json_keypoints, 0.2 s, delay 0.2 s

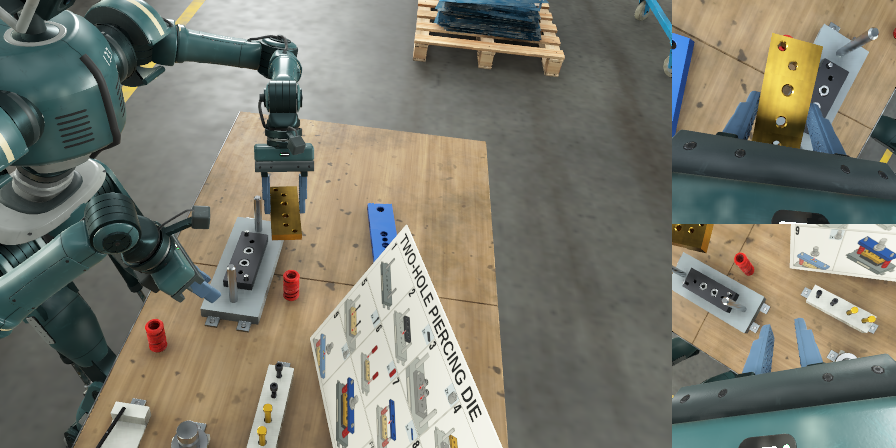R 485 -231 214, 31 44 -84, 82 -58 0, 26. L 476 68 145, 20 -38 -90, -88 -47 1, 56. Base. Camera 876 -784 925, -24 71 -66, 93 37 6
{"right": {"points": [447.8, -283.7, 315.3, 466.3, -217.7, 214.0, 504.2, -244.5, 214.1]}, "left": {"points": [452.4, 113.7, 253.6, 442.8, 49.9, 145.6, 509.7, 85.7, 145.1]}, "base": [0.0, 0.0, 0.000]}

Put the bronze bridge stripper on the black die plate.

{"right": {"points": [447.3, -283.9, 315.5, 465.8, -217.9, 214.3, 503.7, -244.7, 214.4]}, "left": {"points": [410.6, 64.1, 221.2, 391.7, 4.8, 113.5, 455.4, 21.3, 113.3]}}
